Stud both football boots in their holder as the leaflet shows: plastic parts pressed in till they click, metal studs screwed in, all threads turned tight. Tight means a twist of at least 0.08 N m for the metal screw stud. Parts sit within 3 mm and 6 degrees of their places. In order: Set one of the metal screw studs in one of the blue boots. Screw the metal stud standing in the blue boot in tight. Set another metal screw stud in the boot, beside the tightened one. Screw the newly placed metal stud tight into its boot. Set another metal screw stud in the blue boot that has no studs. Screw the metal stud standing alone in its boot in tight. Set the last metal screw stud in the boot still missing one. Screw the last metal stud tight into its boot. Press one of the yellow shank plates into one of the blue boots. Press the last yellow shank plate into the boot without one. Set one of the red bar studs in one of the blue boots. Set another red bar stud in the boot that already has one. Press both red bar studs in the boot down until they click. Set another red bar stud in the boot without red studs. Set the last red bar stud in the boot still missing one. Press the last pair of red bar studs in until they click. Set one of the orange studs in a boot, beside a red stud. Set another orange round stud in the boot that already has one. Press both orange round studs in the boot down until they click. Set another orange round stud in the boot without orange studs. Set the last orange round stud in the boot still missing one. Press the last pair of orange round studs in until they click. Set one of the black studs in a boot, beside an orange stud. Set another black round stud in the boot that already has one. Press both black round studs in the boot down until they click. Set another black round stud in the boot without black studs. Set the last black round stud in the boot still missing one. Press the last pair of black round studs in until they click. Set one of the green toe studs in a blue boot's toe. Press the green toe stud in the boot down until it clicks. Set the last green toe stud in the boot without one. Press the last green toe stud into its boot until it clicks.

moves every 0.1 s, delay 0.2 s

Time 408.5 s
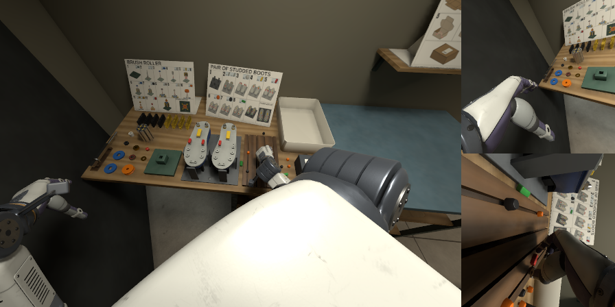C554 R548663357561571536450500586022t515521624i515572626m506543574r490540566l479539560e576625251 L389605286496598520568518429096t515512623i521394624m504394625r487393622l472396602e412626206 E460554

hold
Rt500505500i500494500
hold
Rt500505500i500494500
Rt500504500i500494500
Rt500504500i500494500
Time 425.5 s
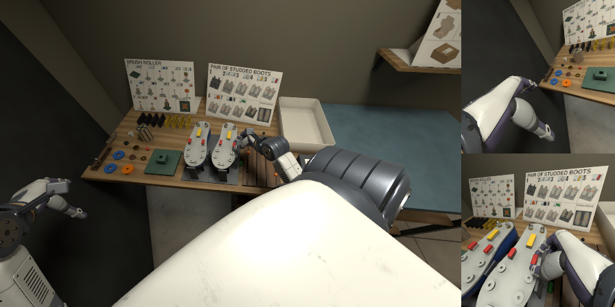C554 R505636359434574511515498599011t515528624i515564626m506545562r490543556l478541551e574628261 L389605286496598520568518429096t515512623i521394624m504394625r487393622l472396602e412626207 E460554

R502500500501501508500
R502501500501501510500
R502501501501501509500
R502501501501501506500
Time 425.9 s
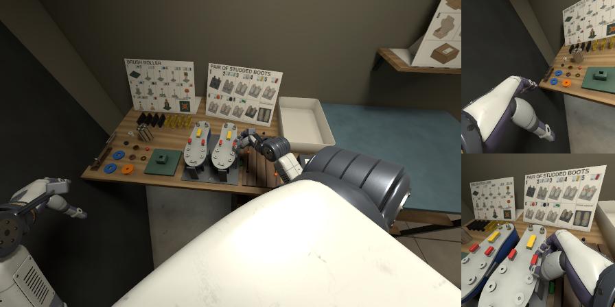C554 R505635359430570512515498599011t515528624i515563626m506545562r490543556l478541551e574627259 L389605286496598520568518429096t515512623i521394624m504394625r487393622l472396602e412626207 E460554

hold
R500500500500500501500
hold
hold
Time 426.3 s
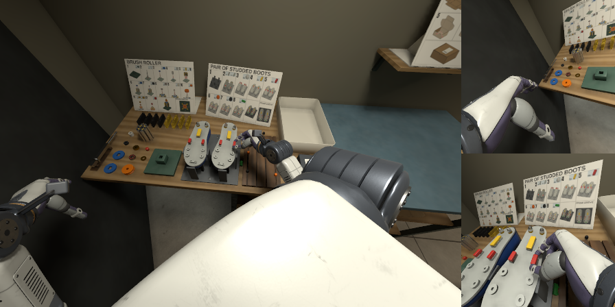C554 R505635359424564514517498599011t515528624i515563626m506545562r490543556l478541551e575627257 L389605286496598520568518429096t515512623i521394624m504394625r487393622l472396602e412626207 E460554

hold
R500501500500500499500
hold
R500501499
R500501499
R500503500
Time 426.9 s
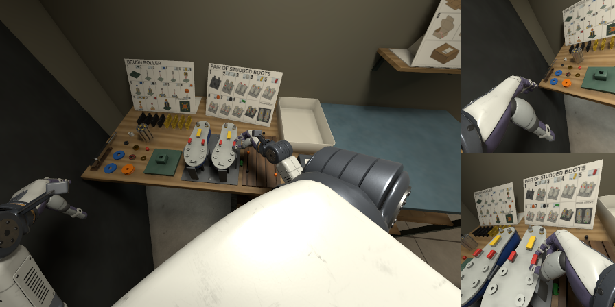C554 R505635359425564514516498599011t515528624i515563626m506545562r490543556l478541551e575627257 L389605286496598520568518429096t515512623i521394624m504394625r487393622l472396602e412626207 E460554

R500504500
R500505500
R499504500
hold
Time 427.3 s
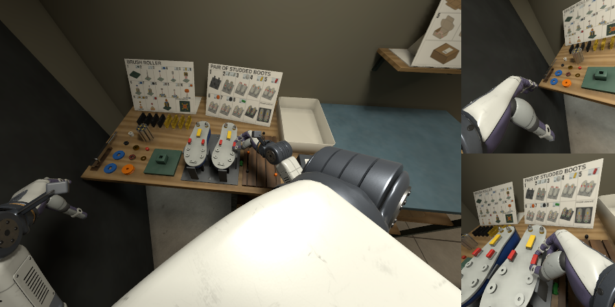C554 R505636359425564514516498599011t515528624i515563626m506545562r490543556l478541551e575627257 L389605286496598520568518429096t515512623i521394624m504394625r487393622l472396602e412626207 E460554

hold
hold
Rt500507498i501492498
Rt499500500i500499500
